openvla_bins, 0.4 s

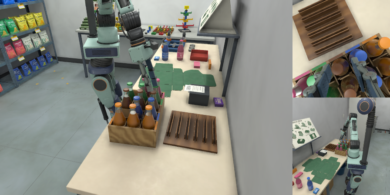R 25 -59 922, 31 88 36, -41 46 -79, 45. Base. Camera 655, 0 -86 -52

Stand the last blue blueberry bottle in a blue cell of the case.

141 89 194 133 124 137 83 128 128 128
